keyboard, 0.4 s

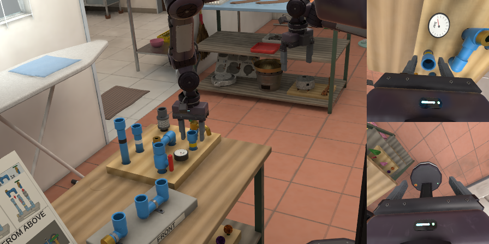R 366 574 1534, 0 100 0, 86 0 51, 110. L -29 713 1294, 0 100 0, -95 0 31, 55. Base. Camera 1588, -4 45 89, 100 8 0

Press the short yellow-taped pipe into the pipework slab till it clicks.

L> f1 w1 x53
